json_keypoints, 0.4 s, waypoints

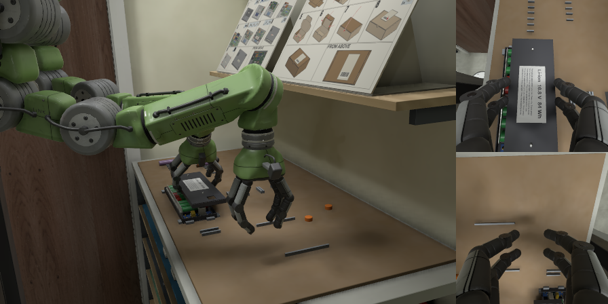R 464 -346 944, -1 0 -100, -100 0 1, 39, tips 19 -28 146, 18 28 146, -18 27 147, -18 -28 147. L 423 12 926, 0 51 -86, 100 -1 0, 70, tips 18 43 146, 18 -43 146, -18 -48 146, -18 48 146. Base. Camera 184 -1042 1279, 29 92 -25, 95 -32 -5
{"right": {"points": [465.1, -346.1, 1064.2, 493.8, -346.4, 944.0, 434.7, -346.1, 944.4], "thumb": [18.5, -27.6, 146.4], "index": [18.4, 27.5, 146.3], "middle": [-18.4, 27.4, 146.6], "ring": [-18.4, -27.6, 146.7]}, "left": {"points": [422.4, -49.2, 1029.2, 467.7, 11.6, 925.9, 378.0, 12.1, 925.9], "thumb": [18.3, 42.9, 146.3], "index": [18.4, -42.7, 146.4], "middle": [-18.4, -47.7, 146.4], "ring": [-18.4, 47.7, 146.4]}, "base": [0.0, 0.0, 0.000]}

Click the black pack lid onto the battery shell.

{"right": {"points": [464.8, -346.0, 1064.3, 493.8, -346.4, 944.1, 434.2, -346.2, 944.5], "thumb": [18.5, -27.8, 146.4], "index": [18.4, 27.8, 146.3], "middle": [-18.4, 27.8, 146.6], "ring": [-18.4, -28.2, 146.6]}, "left": {"points": [397.2, -49.9, 1018.4, 442.1, 11.9, 915.5, 352.4, 12.4, 915.8], "thumb": [18.3, 43.3, 146.1], "index": [18.4, -42.6, 146.5], "middle": [-18.4, -5.3, 136.9], "ring": [-18.4, 5.2, 136.9]}, "base": [0.1, -0.2, 0.000]}
